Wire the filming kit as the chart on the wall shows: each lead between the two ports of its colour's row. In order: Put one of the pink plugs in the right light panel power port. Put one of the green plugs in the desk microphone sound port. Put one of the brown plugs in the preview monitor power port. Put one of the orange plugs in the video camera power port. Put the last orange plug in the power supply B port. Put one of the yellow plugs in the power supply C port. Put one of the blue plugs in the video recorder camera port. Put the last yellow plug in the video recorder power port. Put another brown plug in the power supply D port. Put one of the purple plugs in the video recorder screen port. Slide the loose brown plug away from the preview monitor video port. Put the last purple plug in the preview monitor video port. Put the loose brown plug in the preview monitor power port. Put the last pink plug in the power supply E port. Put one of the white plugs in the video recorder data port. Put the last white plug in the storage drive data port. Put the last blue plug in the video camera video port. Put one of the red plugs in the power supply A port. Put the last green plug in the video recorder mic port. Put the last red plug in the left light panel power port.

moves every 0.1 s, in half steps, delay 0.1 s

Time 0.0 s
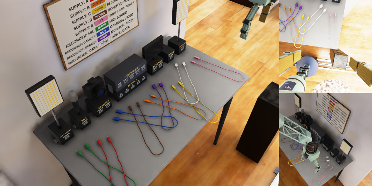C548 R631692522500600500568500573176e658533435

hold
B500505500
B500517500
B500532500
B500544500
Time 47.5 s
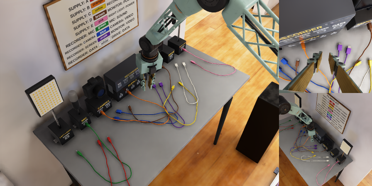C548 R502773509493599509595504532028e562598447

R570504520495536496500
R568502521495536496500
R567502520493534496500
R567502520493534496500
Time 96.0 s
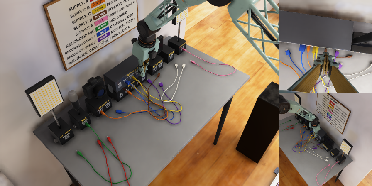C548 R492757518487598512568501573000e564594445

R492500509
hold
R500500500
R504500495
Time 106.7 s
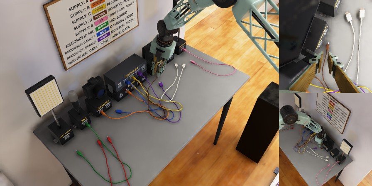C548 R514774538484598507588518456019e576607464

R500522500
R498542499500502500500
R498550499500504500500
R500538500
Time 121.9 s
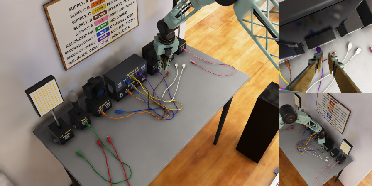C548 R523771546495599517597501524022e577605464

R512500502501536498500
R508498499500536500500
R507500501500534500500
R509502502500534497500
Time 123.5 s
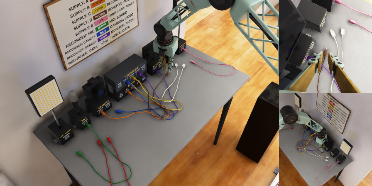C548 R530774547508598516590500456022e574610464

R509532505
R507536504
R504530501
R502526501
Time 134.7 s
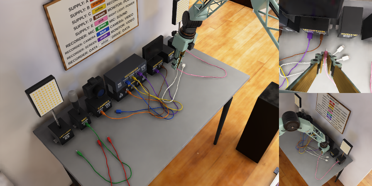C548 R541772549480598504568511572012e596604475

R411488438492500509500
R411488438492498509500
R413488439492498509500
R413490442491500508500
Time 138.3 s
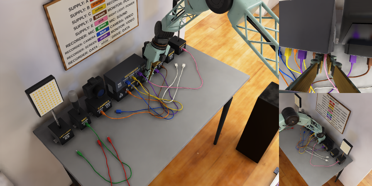C548 R499778530471596495567524571012e573614466

hold
R501500498
hold
hold
hold
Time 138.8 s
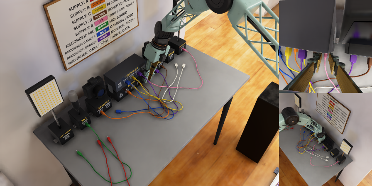C548 R499777530471596494567524571028e573614466

hold
R507480498
R515460497500502500505
R533456510501510498500
R546472529502520494500
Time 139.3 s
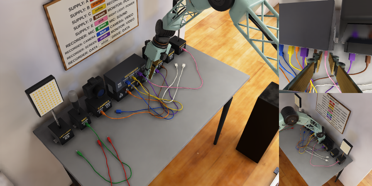C548 R501773529471596495567524570030e575610465

R559492545502528491500
R567502554503532490500
R570510557505532488500
R569510558506532487500
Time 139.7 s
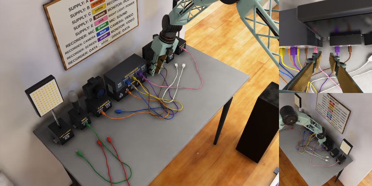C548 R513770538475597502580520556033e581605466

R569508558506532487500
R569508558506534487500
R569508558506534487500
R569508558508534488500
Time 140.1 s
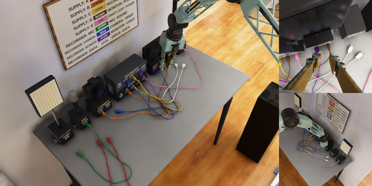C548 R529772550484598509593512535033e585606470

R567508557508532488500
R561508549508528488500
R547506540506522490500
R532504527505516491500
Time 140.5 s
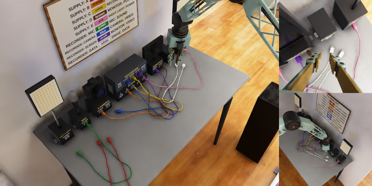C548 R543774562494599515599504512033e590609474

R515502513
hold
hold
hold
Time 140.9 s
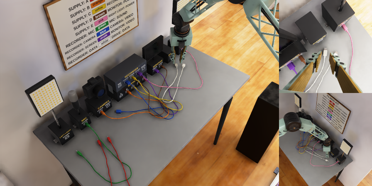C548 R548774566498599517600501505033e590611475

hold
hold
R500500500496500499500
R500498497490496499500
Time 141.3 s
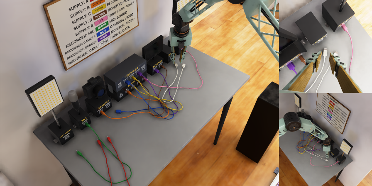C548 R547774566499598517600500505033e590611475

R498502499487494500500
R498512499488496498500
R499528502493498499500
R500540503
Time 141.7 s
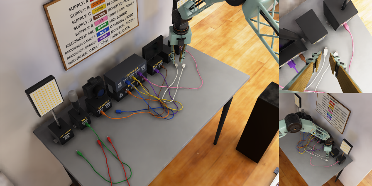C548 R547775566499600510600500508033e590615477

R500538506
R499532504
R500516503
hold
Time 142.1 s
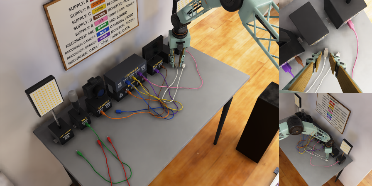C548 R547783566499600508600500508033e589622480

hold
R501500498500500500467
hold
hold
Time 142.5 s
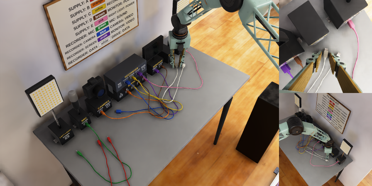C548 R547783567499600508600500508033e589622480

hold
hold
hold
hold
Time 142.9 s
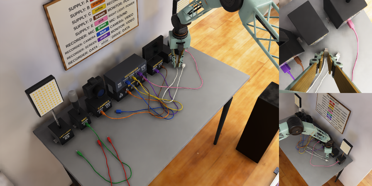C548 R547782567500600509600500508007e589621480

hold
R500502500
hold
hold
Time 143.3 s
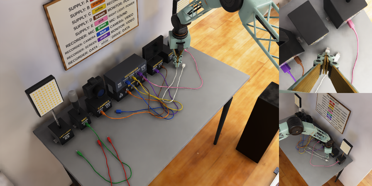C548 R547783566499600508600500508000e589622480

R500500500
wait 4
R500500500500500500533
hold
hold
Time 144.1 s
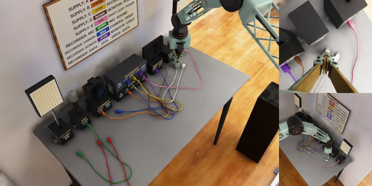C548 R547783566499600508600500508006e589621480

hold
hold
hold
hold
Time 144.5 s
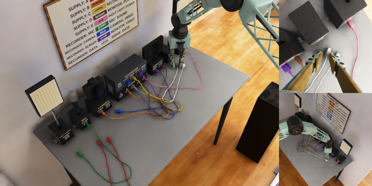C548 R547782566499600508600500508032e589621480

hold
R500488500
R500472497
R500456497
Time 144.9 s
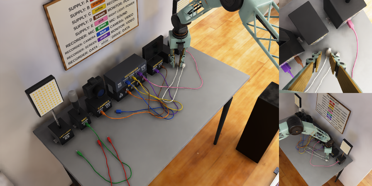C548 R547782566499600508600500508033e590621480

R500454497
R500464497
R500472497
R501484498
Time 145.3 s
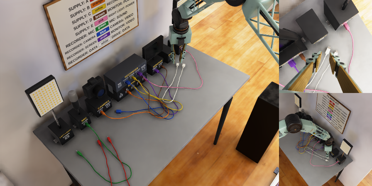C548 R547773566499600509600500508033e591614477

hold
hold
hold
R500502500501506498494
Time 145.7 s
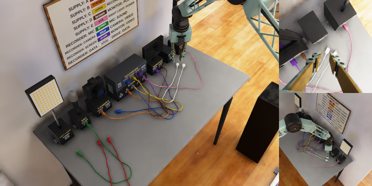C548 R547771565499600508600500508033e591612477

R500506503503512500500
R502510501506516500500
R505512504508520499500
R502510504510522501500
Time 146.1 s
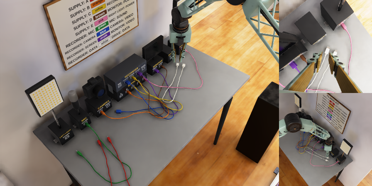C548 R548772566500599510600500500027e590613476

R503508503508520499500
R503506500507516498500
R500504503506510500500
R502502501503506500500
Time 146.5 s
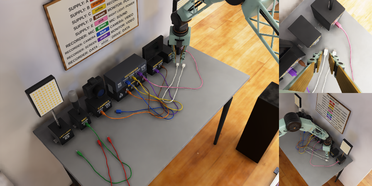C548 R548774566502599516599500485027e589612475

hold
hold
R502500504493500499473
R505502510486500501500
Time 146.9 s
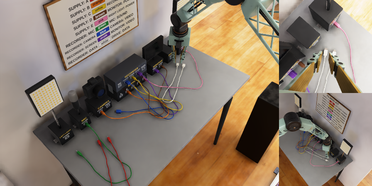C548 R548774566503598517598500483027e589612475

R508504512483500504500
R508500509483500504500
R505498510485500503500
R504502508486500504500
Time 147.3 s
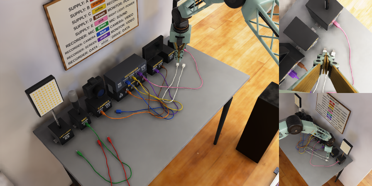C548 R550774568502600506598499483000e591618480

hold
R502500501
hold
hold
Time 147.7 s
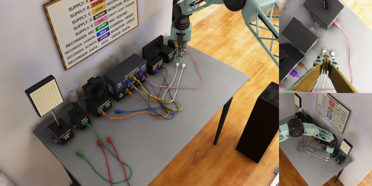C548 R550774569500600500598500483000e593622482

hold
hold
R500516500
R500532500
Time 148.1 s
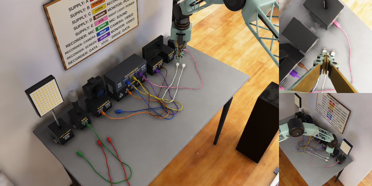C548 R550775569500600500598500483000e593622482

R500538500
R500528500500500500533
R500514500
hold
